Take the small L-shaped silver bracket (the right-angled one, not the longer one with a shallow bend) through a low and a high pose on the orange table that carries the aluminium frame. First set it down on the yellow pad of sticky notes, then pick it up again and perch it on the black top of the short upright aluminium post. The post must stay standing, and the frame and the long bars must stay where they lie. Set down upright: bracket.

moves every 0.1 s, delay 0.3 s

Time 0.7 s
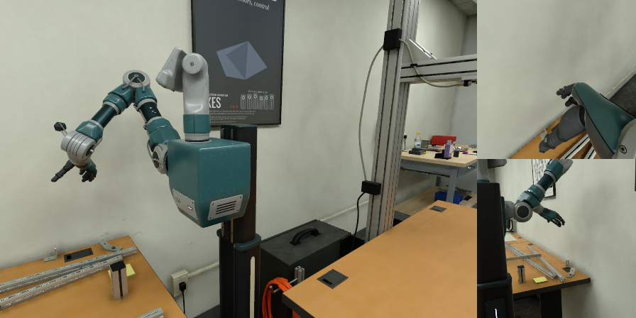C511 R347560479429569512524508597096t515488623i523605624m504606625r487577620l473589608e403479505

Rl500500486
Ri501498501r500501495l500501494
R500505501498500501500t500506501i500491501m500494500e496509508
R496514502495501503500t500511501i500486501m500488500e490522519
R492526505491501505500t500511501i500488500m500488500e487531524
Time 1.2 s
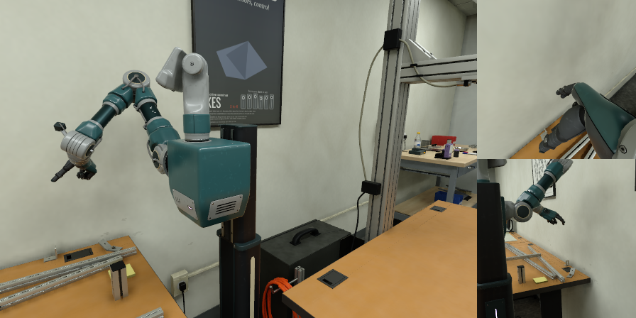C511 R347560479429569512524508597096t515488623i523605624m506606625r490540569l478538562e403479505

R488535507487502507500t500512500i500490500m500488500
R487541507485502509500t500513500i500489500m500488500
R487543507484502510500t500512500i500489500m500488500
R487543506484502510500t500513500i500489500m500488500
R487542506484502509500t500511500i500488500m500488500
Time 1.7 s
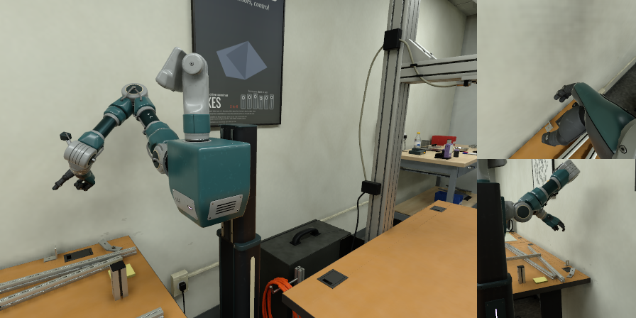C511 R342572481423564503524524594072t515503624i523588626m506591625r490540566l478539560e399489514

R488541505485503508500t500510500i500495500m500489500
R489540503487505506500t500507500i500495500m500495500
R489534501494508502500t500502500m500497500
R490527499503511497500t500499500i500499500
R492521498508512494500t500506499i500496499m500495499r500500499l501500499
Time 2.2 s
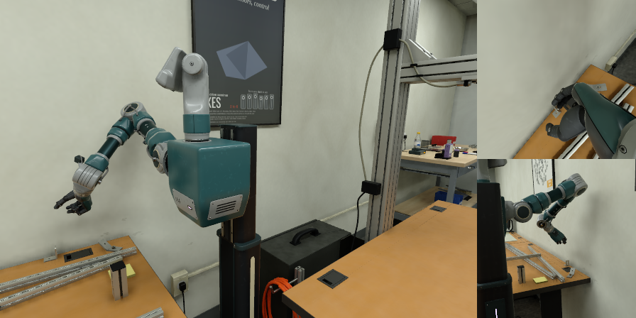C511 R334593484414550491522553582037t515520624i523572626m506572625r490540566l478539560e394507523

R495519500508512493500t500502500i500499500m500499500
R497517501508512493500t500505499i500497499m500498499e506596496
R497517498508512493500t500499500i500501500m500502500e501578483
R495517494508511493500e489546474
R494516493508510493500e479514474
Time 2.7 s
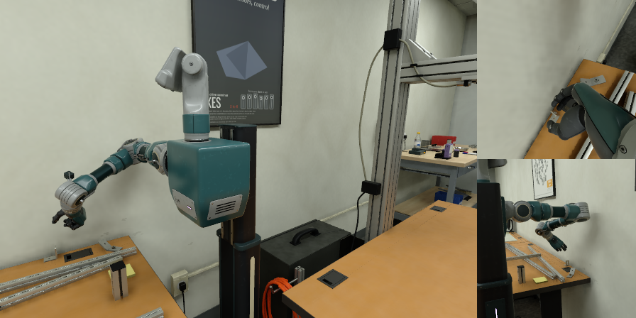C511 R329607485418556511542546578029t515525624i523569625m506569625r490540566l479539559e390544527

R494513495507509494500r500500501e475493477
R495511497506509495500e476485479
R495512499506510495500e476484476
R495514498508510494500e476487472
R494515498509511493500e477491468
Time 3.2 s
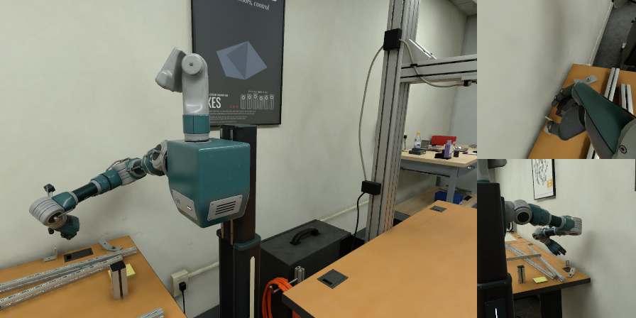C511 R326616484430563534561529574031t515524624i523569625m506570625r490540566l479539559e384564516

R493515498508512493500e479496465
R494515498508512493500e482500464
R495513498507510494500e486503467
R496510498506508495500e490504472
R498507498504506496500e493504478
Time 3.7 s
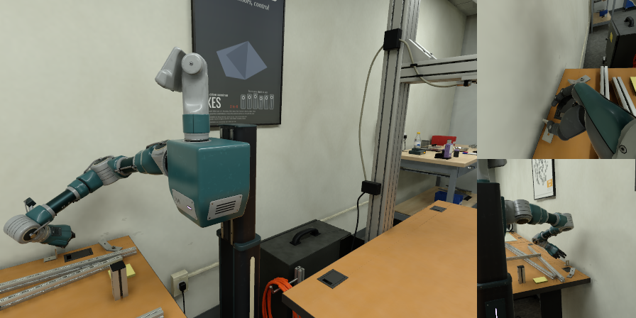C511 R323624484447564555578511562031t515524624i523569625m506570625r490540566l479539559e371559501

R500505499503504498500
R501502499501502499500
hold
R501499500
hold
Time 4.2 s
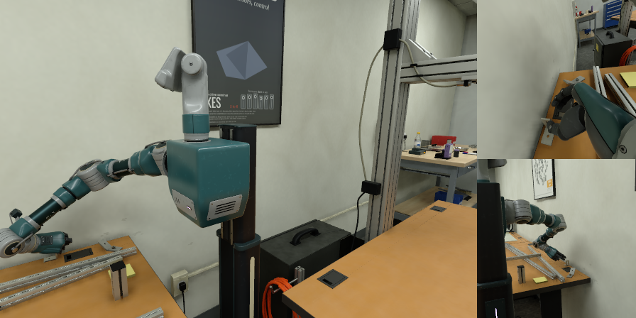C511 R322629484459562567585500552031t515524624i523569625m506570625r490540566l479539559e366561488

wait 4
R503498499
hold
hold
hold
R498507505e498500494
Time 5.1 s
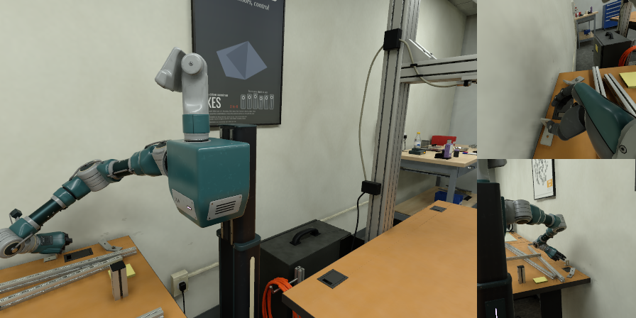C511 R322629484460563566585500552031t515524624i523569625m506570625r490540566l479539559e366561487

R494514509500501500500e497501489
R491518511e498506488
R491518511500502500500e500510488
R494515510
R496511508
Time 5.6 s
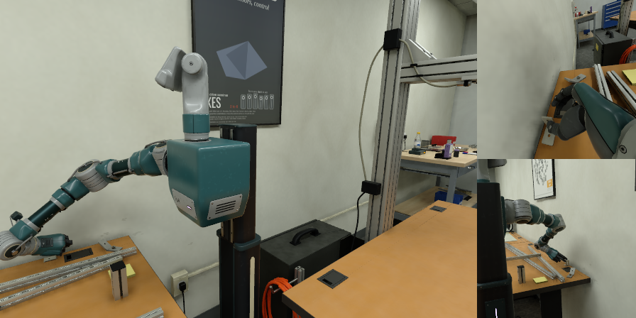C511 R320633486460563567586500551031t515524624i523569625m506570625r490540566l479539559e366561486

hold
hold
hold
R501499500
hold
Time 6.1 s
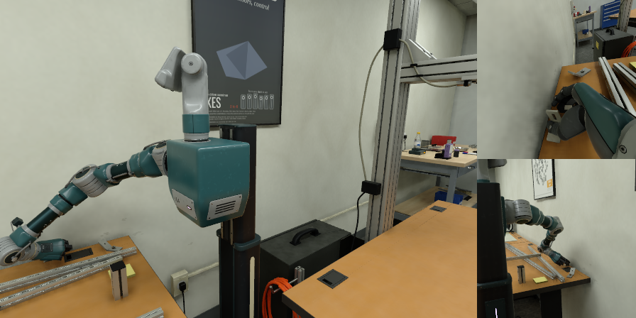C511 R317639490461563568587499550031t515524624i523569625m506570625r490540566l479539559e366564482

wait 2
Rt500504500i500496500m500496500
hold
Ri500496500m500496500
Rt500503500i500496500m500496500
Rt500503500i500496500m500496500
Ri500496500m500496500
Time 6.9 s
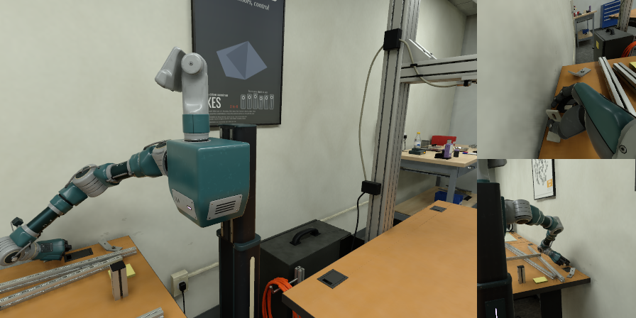C511 R317639490461563567587500550024t515527624i523566625m506567625r490540566l479539559e366564482

Rt500503500i500496500m500496500
Rt500503500i500496500m500496500
Rt500503500i500495500m500496500
Rt500503500i500495500m500496500
Rt500503500i500495500m500496500
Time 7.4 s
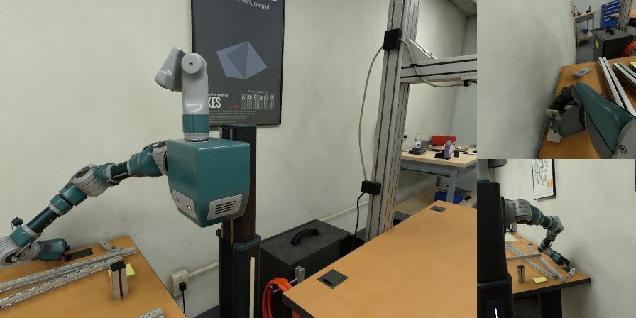C511 R317639490461563567587500550014t515531624i523560625m506561625r490540566l479539559e366564482

Rt500503500i500495500m500496500
Rt500504500i500495500m500496500
Rm500496500
Rt500501500i500498499m500500499
Rt500506498i499497498m500498498r500500498l500500499
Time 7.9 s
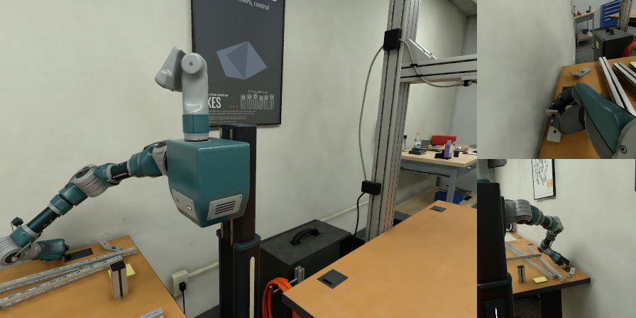C511 R317639490461563567587500550003t516536624i524553626m506555625r490540566l479539559e366564482

Rt501511496i498495497m500496497r500500497l500500497
Rt501512496i498494498
Ri498493498m500495498r500500497l501500497
Rr500500497
Rl501501498
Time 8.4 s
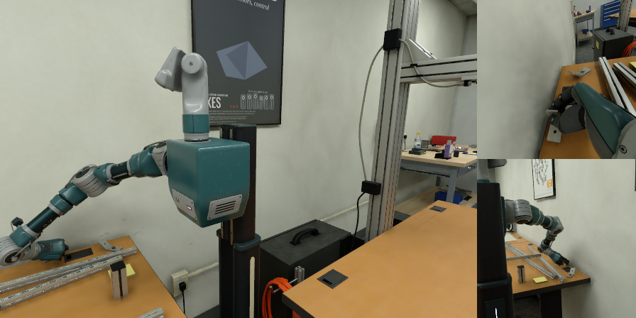C511 R317639490461563567587500550000t515537624i524552625m506553624r490540564l479539557e366564482

Rt501511496r500500497l500500498
hold
R502498500r500501497l500500498
R502495500e500496499
R501489500e500491498
R501484500r500501498l500501499e500486498
R502480500e500483499
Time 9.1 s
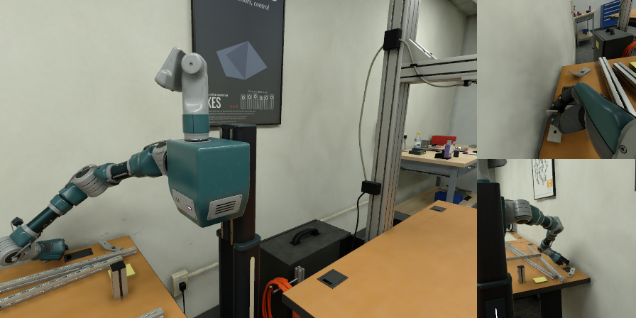C511 R317639490461563567587500550000t515537624i523551626m507553624r490540559l479539553e366564482

R502475500e500479501
R501474500r499501499l500501499e500478501
R501477500e500480499
R501479499e500481498
R502480499e500483498
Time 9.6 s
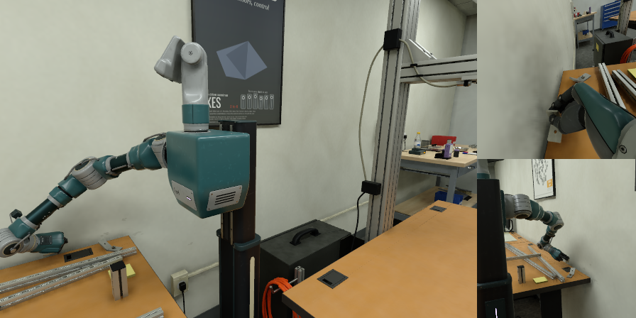C511 R317630490461563567587500550000t515537624i523551626m507553624r490542557l478541552e366556482

R502481499e500483498
R502481501e500483499
R501482500e500484498
R502483500e501485498
R502481500e501483498
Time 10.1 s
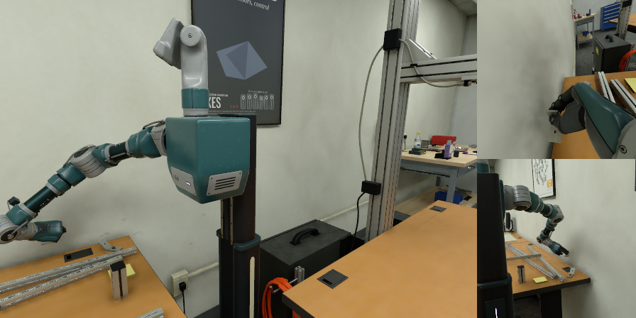C511 R317620490461563567587500550000t515537624i523551626m507553624r490542556l478542551e366545483

R502477500e500480498
R501476499e500479498
R501478499e500480498
R501480500e500482498
R502481500e500482498
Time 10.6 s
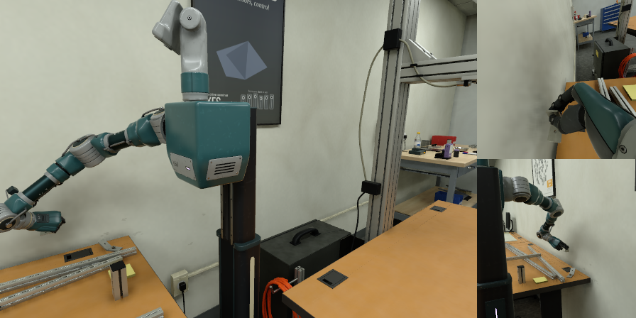C511 R317608490461563567587500550000t515537624i523551626m507553624r490542556l478542551e366533483

R502481500e500483498
R502481500e500483498
R502480500t502512496r500501500e500483498
R502479500e500481498
R501478500e500481498
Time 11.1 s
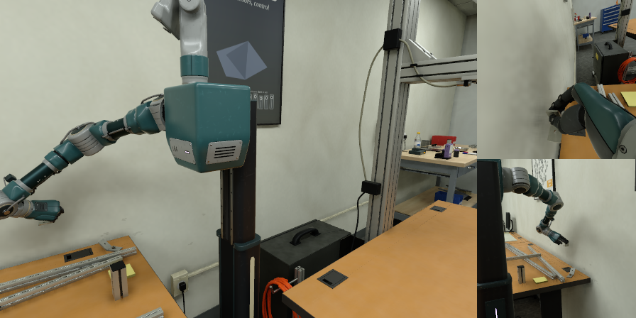C511 R317599490461563567587500550000t515537624i523551626m507553624r490542556l478542551e366525483

R501479500e500482498
R502481500e500483498
R502482500e500483498
R502483499e500484497
R502486499e501487495
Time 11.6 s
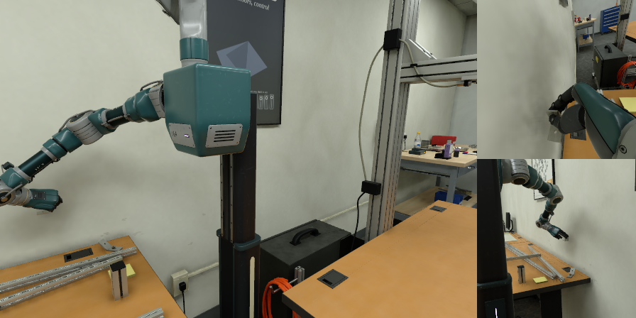C511 R317589490461563567587500550000t515537624i523551626m507553624r490543556l478542551e366515483

R502491500e501492495
hold
hold
hold
hold
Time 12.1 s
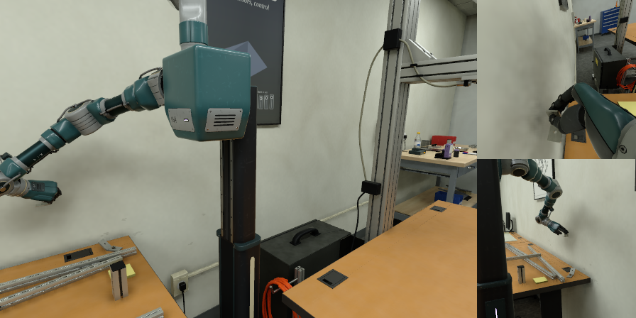C511 R317582490461563567587500550000t515537624i523551626m507553624r490543556l478542551e366507482

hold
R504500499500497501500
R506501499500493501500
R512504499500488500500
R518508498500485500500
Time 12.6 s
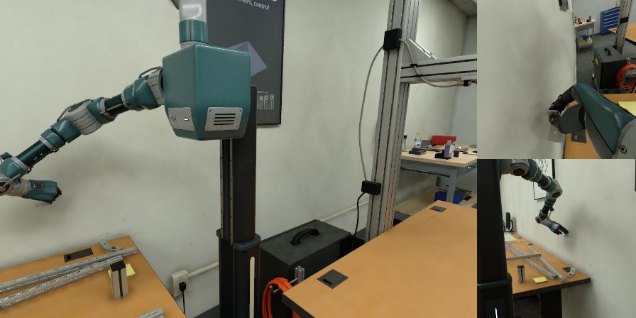C511 R317582490461563567587500550000t515537624i523551626m507553624r490543556l478542551e366507482

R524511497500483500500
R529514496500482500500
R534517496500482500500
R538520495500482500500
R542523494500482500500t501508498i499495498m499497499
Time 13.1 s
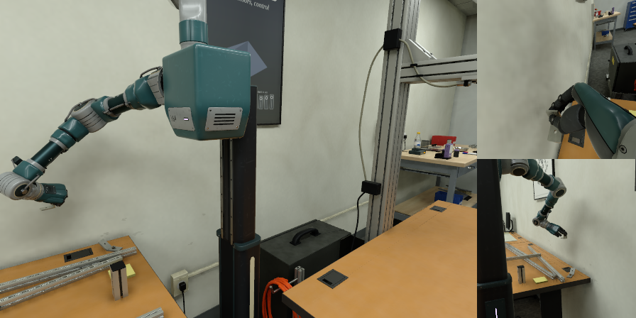C511 R323585489447562557574500568000t515537624i523551626m507553624r490543556l478542551e368505489

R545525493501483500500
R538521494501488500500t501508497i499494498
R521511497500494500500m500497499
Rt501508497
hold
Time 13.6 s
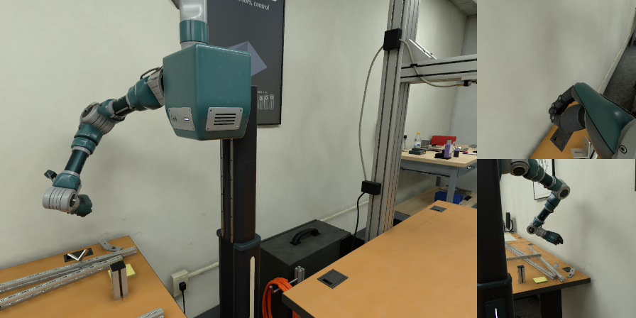C511 R344598484430562536546499589000t515542623i523550625m506550624r490543556l478542551e371511493

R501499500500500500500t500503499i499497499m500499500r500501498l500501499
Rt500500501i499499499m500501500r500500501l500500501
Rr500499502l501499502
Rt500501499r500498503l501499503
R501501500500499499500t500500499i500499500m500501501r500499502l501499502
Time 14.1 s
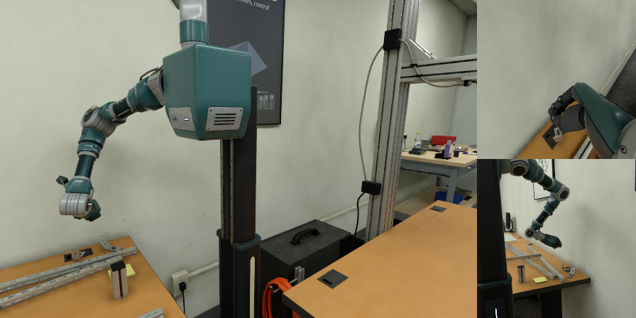C511 R347600484429562534543500590000t515541623i524549625m506550624r490543555l478542550e371511493

R501505501499497497500t500495500i501506501m500506501r500499504l501499504
R501509502498494494500t500490501i502512500m500512501l500499504
R501513504498491491500t500489501i500515501m500513501
R500515504498489489500i500510500r500500502
R500516504497488488500i499505500r500500502l500500502
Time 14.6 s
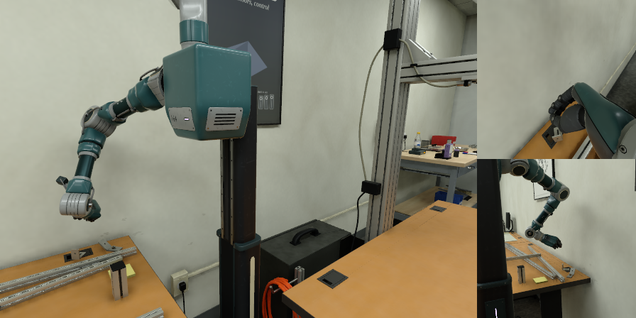C511 R347601484430565531540499592000t515538623i524553626m506554625r490541560l479540555e372511494

R499516503497488487500r500500502
R498516503497488487500r500500502
R496518503497488488500r500500502l501500501
R495522503497490489500
R494525503498492491500r500499501
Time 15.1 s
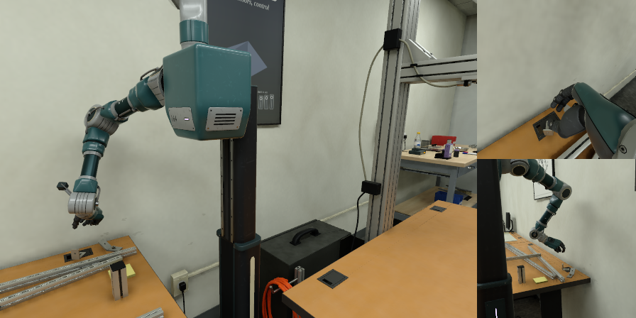C511 R347611485441579514520497598022t515528624i524565626m506565626r490541564l478540558e373509498

R493525502498493493500r500499501l500499501
R493522501499495495500
R494516500499496496500
R497509500
R500503501500499499500
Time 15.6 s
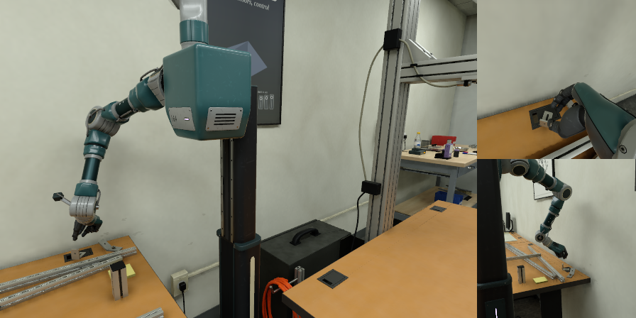C511 R344622486453588503505499600022t515528624i524565626m506565626r490540566l479539559e373512497

R501500500
hold
hold
hold
R498505498500501500500
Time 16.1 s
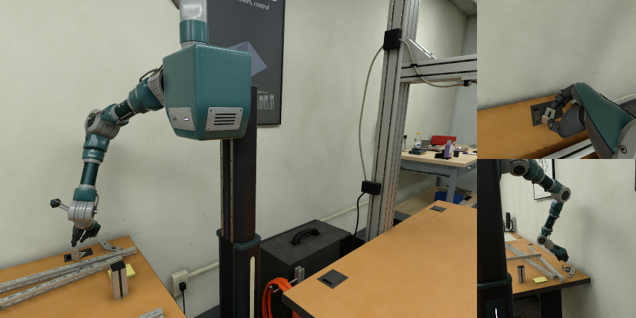C511 R342627487456590500501500600022t515528624i524565626m506565626r490540566l478539560e373514495

R495512496
R494516496500501500500
R494515497500501500500
R495513498
R496510497
R499506495
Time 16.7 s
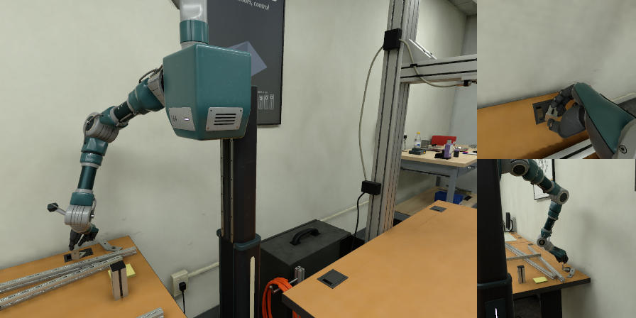C511 R339632485456590501502500600022t515528624i524565626m506565626r490540566l478539560e373517492

R500502492
R501500491
R501500490
R502501491
R501501491
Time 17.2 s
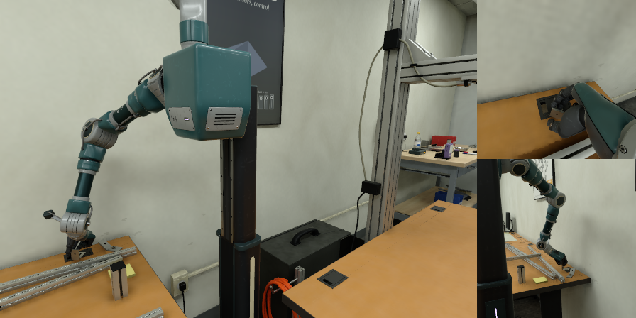C511 R337636483456590501503500600022t515528624i524565626m506565626r490540566l478539560e374522487

R502501491
R502502491
R501502492e499503490
R501502492
R501502490
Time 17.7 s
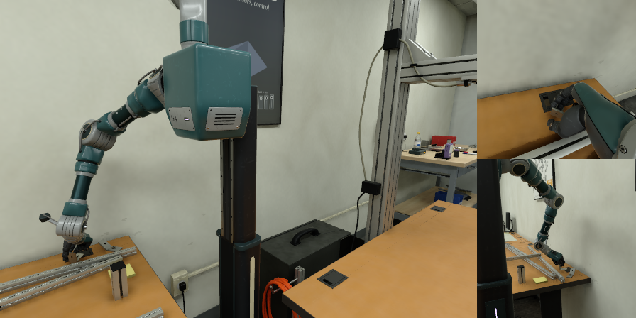C511 R337637478456590501503500600022t515528624i524565626m506565626r490540566l478539560e374523484

R502502492
R502501495
R502499499500501501500
R506491501500501503500
R510484503500501506500
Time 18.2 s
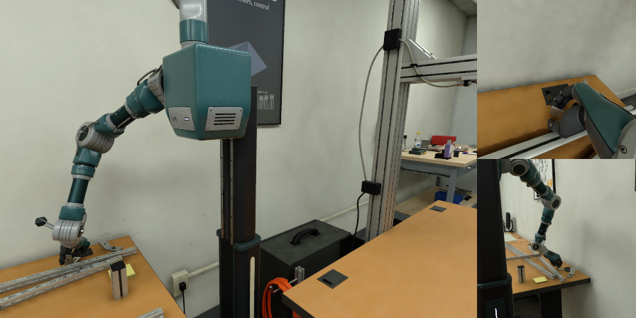C511 R337639474456590501503500600022t515528624i524565626m506565626r490540566l478539560e374525479

R516479508500501511500
R519479514501502516500
R518487517501502517500
R515496517500502515500
R512500515500501512500
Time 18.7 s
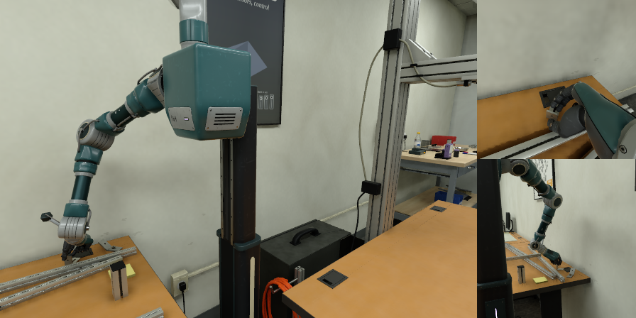C511 R341633475449586502505500600022t515528624i524565626m506565626r490540566l478539560e373522483

R508500511500501508500
R505500505500501504500
hold
R501499500
hold
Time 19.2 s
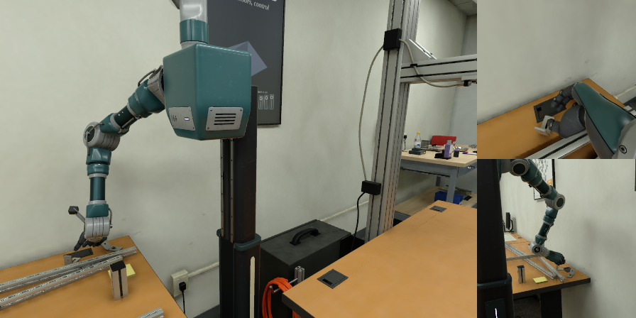C511 R347630483430572505507501600022t515528624i524565626m506565626r490540566l478539560e376525487

hold
hold
R499499492500500496500
R497500484500501492500
R493504480500501490500
R490508481500501490500
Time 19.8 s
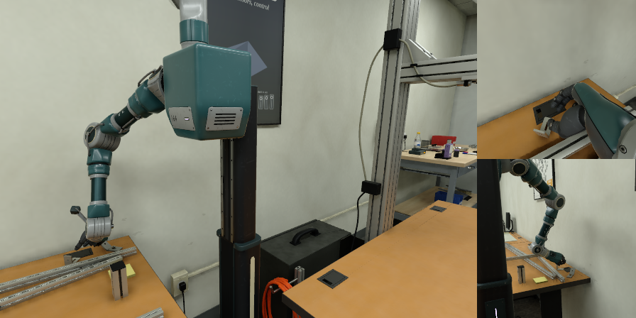C511 R347630484430571505508501600022t515528624i524565626m506565626r490540566l478539560e376525487

R488513488500501493500
R488515496
R491513500
R494509501
R498504500
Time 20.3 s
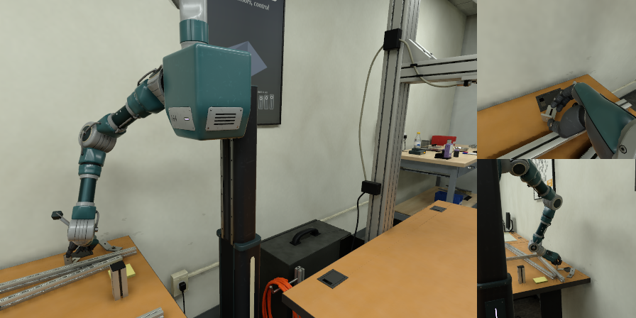C511 R342634476441581506510500600022t515528624i524565626m506565626r490540566l478539560e375525482

hold
hold
R501499500
hold
hold
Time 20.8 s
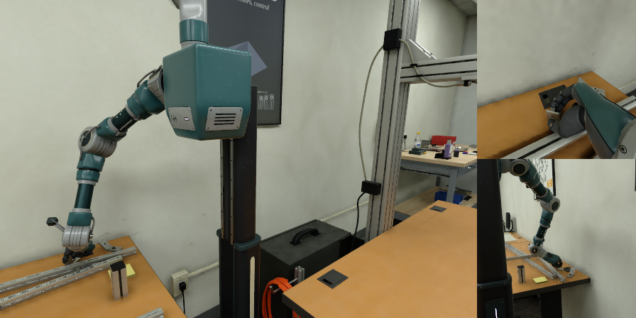C511 R339638476442581506510499600022t515528624i524565626m506565626r490540566l478539560e376529479

Rt500505500i500494500m500494500
hold
Ri500494500m500494500
Rt500504500i500494500m500494500
Rt500504500i500494500m500494500
Rt500504500i500494499m500494499
Rt500504500i500494499m500495499
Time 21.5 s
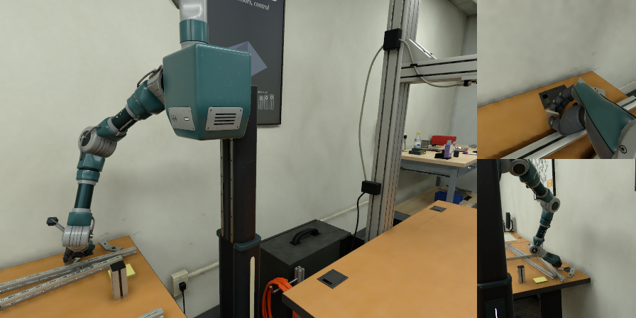C511 R339638476442581506510500600011t515533624i524559626m506559626r490540566l478539560e376529479

Rt500505500i500496500
Rt500504499i499499500m500498499l501500499
Rt501509496i498497498m500496497r500500497l501501498
Rt501513495i498495497m500494497l501500497
Rr500500497l501500497
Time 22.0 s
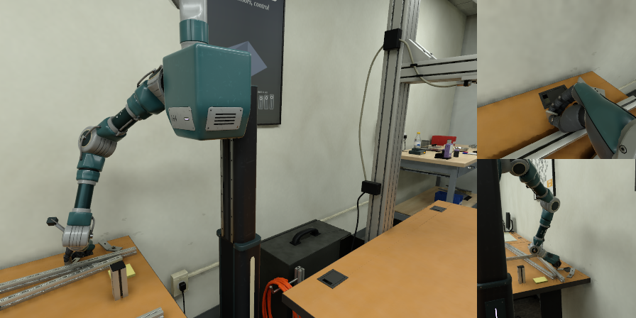C511 R339638476442581506510500600001t515536625i524552626m506553626r490540566l478539560e376529479

Ri499494498r500500497l501500497
Rm499494497r500500497
Rr500500497l500500498
Rr500500497l500500498
hold
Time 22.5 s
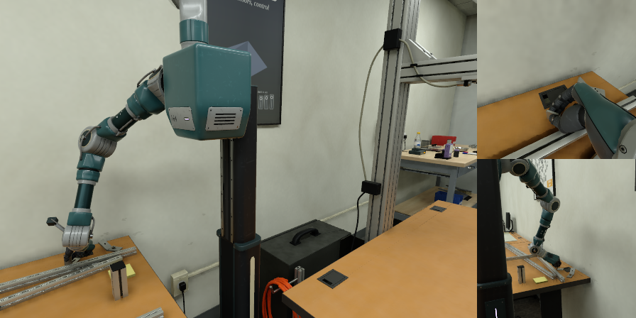C511 R339638476442581506510499600000t515538624i523552625m507552625r490540561l479539555e376529479

R502494499r500501498l500501498
R503483498
R506474495502498498500
R511469491504495493500r500501498l500501499
R514472487506493488500
R514480486508492486500
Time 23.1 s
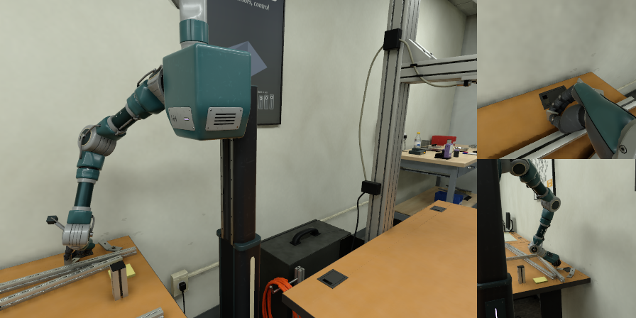C511 R340635475442581506509500600000t515538624i524552625m506552625r490540558l479540552e375527481

R514487486509492485500r499502499l500501499
R514491486509491485500e493493488
R514493486508491485500e494494488
R513495487508491485500
R513496488508492485500
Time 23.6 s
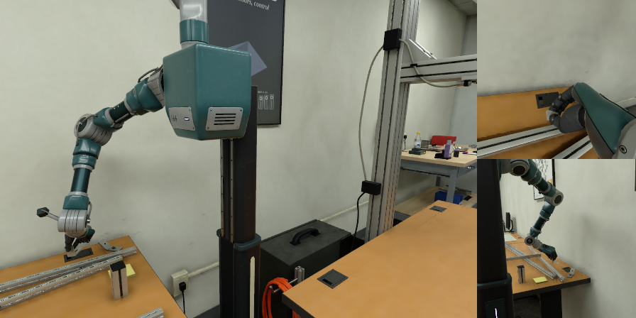C511 R346624469458590509496488599000t515538624i524552625m506552625r490542556l478541551e371518483

R513497487509492485500
R512498486509491485500
R512499487508491485500
R513501487508492485500
R513501487508492485500
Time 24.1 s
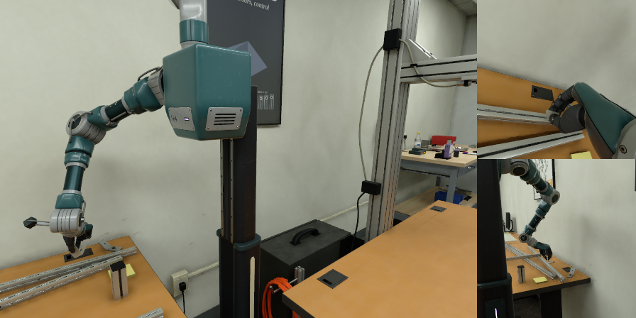C511 R354622463483597518475478594000t515538624i524552625m506552625r490543556l478542551e368516476

R513502486508491485500
R513502486508491485500
R514503487509491485500
R514504487509491485500
R514505486508491485500
